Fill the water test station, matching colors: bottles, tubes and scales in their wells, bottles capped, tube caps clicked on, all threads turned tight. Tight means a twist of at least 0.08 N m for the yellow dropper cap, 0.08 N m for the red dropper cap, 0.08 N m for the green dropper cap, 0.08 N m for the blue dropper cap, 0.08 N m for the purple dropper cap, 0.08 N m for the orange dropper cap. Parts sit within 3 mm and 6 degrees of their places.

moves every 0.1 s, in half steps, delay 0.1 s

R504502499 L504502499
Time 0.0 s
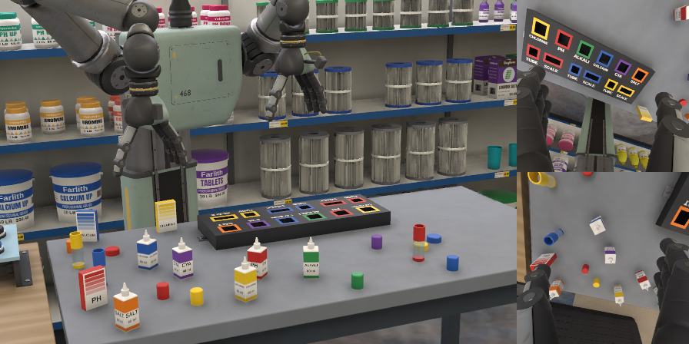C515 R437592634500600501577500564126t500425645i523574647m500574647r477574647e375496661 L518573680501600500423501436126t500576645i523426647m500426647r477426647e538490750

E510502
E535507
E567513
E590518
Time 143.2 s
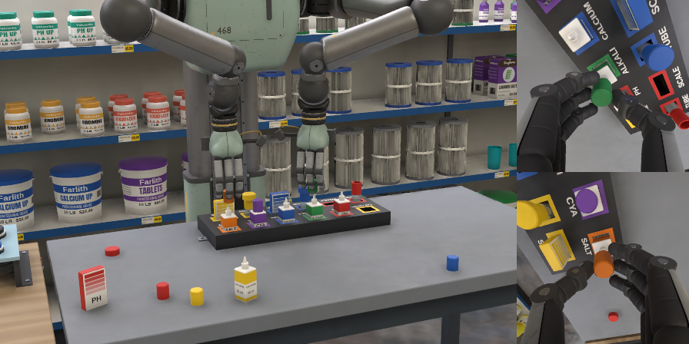C515 R476619672500600500515500401020t500481646i523516646m500519647r477514646e433515620 L530619689500600500532500595019t500517644i523488645m500481647r477488645e597521678

R499514497 L509516499t500496499m500508498r500499500
R499520496 L504520499t500498499i500499500m500507498r500498500
R501524496t500503499m500494498 L503524499t500499500i500498500
R503522497t500504499i500499500r500499500 L503522499t500499500
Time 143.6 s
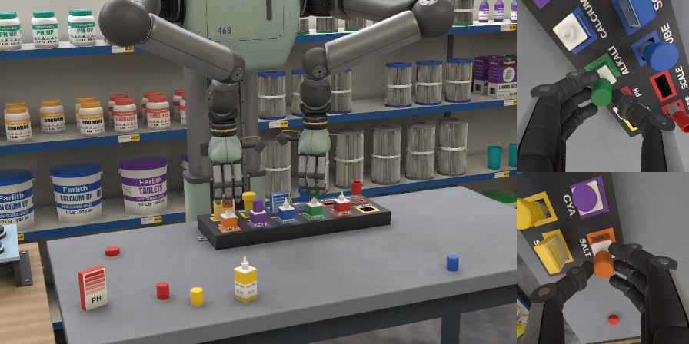C515 R475622671500600500515500401020t500481645i523516646m500519647r477514646e432518620 L531623690500600500532500595020t500517645i523487646m500480647r477487646e598523680

R503516499t500509497i500497499m500492497r500497499 L503518499t500495498i500501500m500509497r500501500
R501512498t500515494i500493498m500489496r500493498 L503514499t500487495i500505499m500512496r500505499
R501510498t500520491i500491497m500486495r500491497 L503510497t500480491i500509497m500515494r500508497
Rt500517493i500493498m500485495r500493498
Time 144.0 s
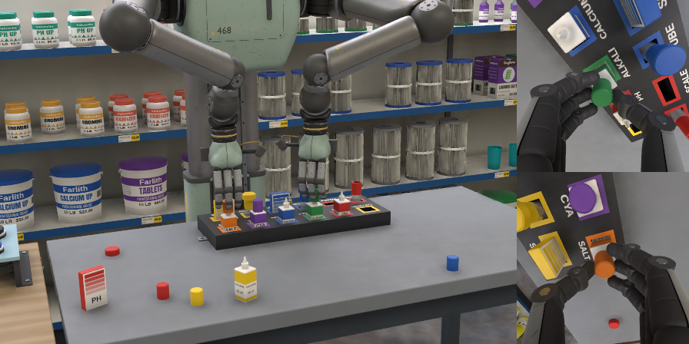C515 R475625671500600500515500401018t500484644i523512645m500520647r477511645e432520620 L531625690500600500532500595018t500517644i523488645m500481647r477489645e598525680

R503504499500514500500t500514495i500497499m500483495r500497499 L503506499500514500500t500484493m500517494
R502504501500544500500t500510496m500485496 L502506501500544500500t500488495i500501500r500501500
R504504501500574500500t500507498i500502501m500486496r500502501 L504504501500574500500t500490497i500499501m500518495e492490491
R504506501502598501500t500504498i500504501m500487496r500504501 L504504499501600498500t500491497i500498501m500517495r500499501
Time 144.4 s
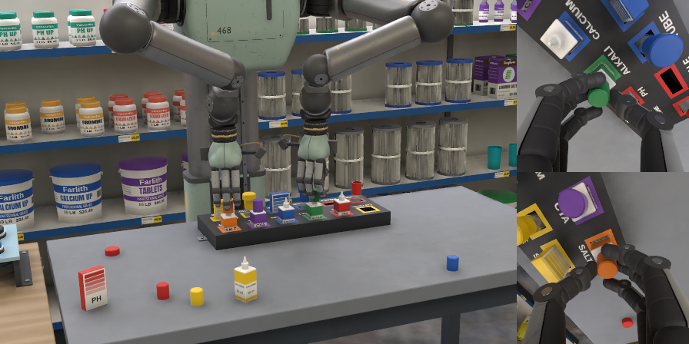C515 R476625672500600499492499400018t500486644i523507644m500522648r477506644e432521621 L531625690500600499552501585018t500514643i523494643m500479647r477494643e598525680

R503506499503612499500t500503499m500488497r500504502e503510503 L503506499501614498500t500492497m500515496r500498501
R501504496503618499500t500502499i500504501m500490497r500504501 L503506497503616499500t500493497i500497501m500514496r500498501
R501504496502618501500m500488497 L503506497503618499500t500495498i500497501m500513497r500497501e488484485
R503506497502618501500t500506498i500501501m500487497r500501500 L503506499500618500500t500496499i500497501r500497501
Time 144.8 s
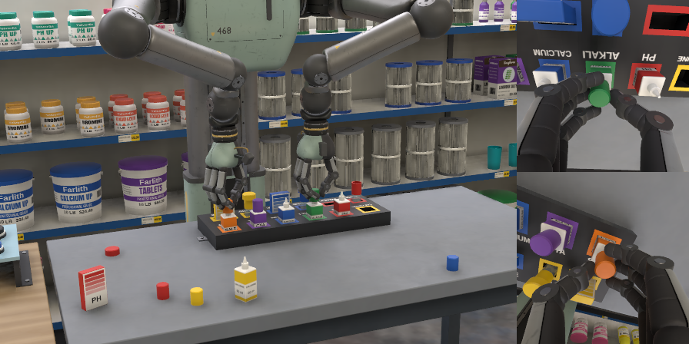C515 R476625672500600500414500448019t500483645i523512645m500520647r477510645e431524621 L531626689500600500600500506018t500515644i523491644m500479647r477492644e597521678

R503504497500616500500t500509497i500499500r500499500 L503506499500616500500t500497499m500512497
R501504496500616500500t500511496i500497499m500487496r500497499 L504506499501618498500i500498501m500513497e484486484
R501506496501616498500i500498499r500498499e509492499 L504506499501616498500m500512497
R501506496501616498500t500510497m500488497 L503506499501616498500m500513496
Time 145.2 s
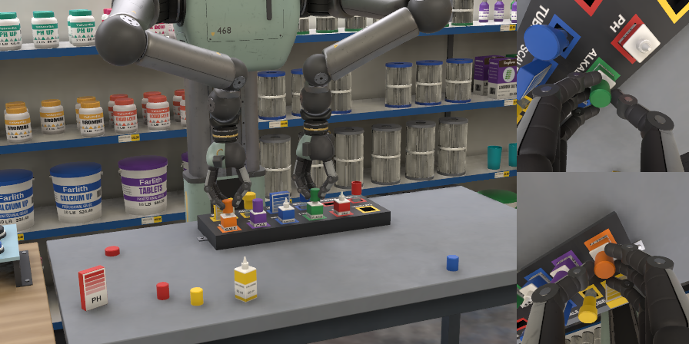C515 R476625672500600500403500523018t500484645i523511645m500519647r477509645e430527622 L531625689500600500575500434019t500516645i523489645m500480647r477490645e596519677

R501504496502614501500t500508497m500489497e504502499 L503508499501616498500
R501506496502616501500i500501501m500490497r500501501 L503506499500616500500e496508499
R501506496500616500500t500507498e502510501 L504506499500618500500t500493497
R501506498501614498500e509488497 L505506497498616499500i500501499
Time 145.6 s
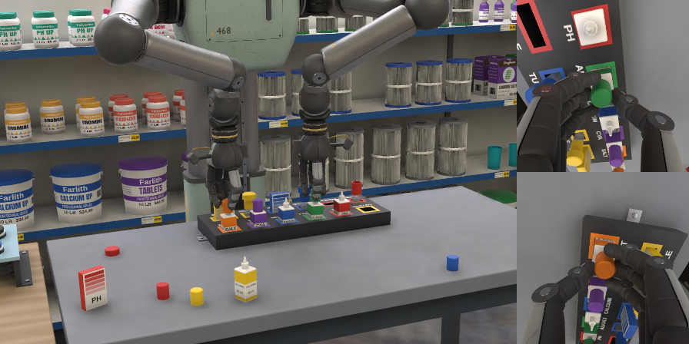C515 R476625671500600500466500594018t500484645i523511645m500520647r477509645e429527622 L530626690500600500486500401019t500517645i523489645m500481647r477490645e594518676

R499506497503616499500t500506498i500501500r500501500 L503506497498618499500t500492497m500513496e488496492
R499504497502616501500t500505498m500491497r500501500 L505506497501618498500t500491497r500501500e499516502
R501506498502616501500i500501500 L504506499501616498500t500489496i500502499m500515495r500502499
R501506498500614500500e503514503 L504506499500614500500
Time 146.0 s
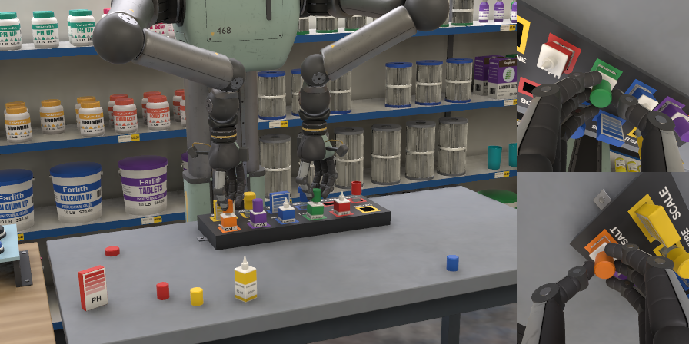C515 R476625671500600500541500591019t500483645i523512645m500519647r477510645e429526621 L530626690500600500421500439018t500516644i523490644m500481647r477490645e594518675

R498506499500616500500t500506498m500489497e518490498 L503506499500618500500
R500504500502618501500t500508497i500499500m500488496r500499500e518488498 L503506499500618500500e497510501
R503504499502616501500t500509497m500487496 L504506499498618499500
R503506499501616498500e501512503 L504506499498618499500
